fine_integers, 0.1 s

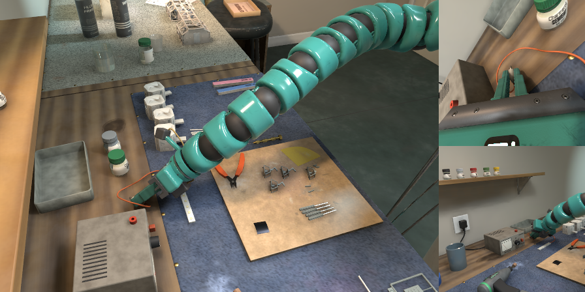R 649 451 21, 63 47 -62, 25 -87 -42, 11. Camera 251 844 620, 35 -68 -64, -89 -45 0
64917,45112,2087,-24486,-1081,-9847,1113

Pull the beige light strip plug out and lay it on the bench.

64874,45147,1795,-24474,-1048,-9825,653
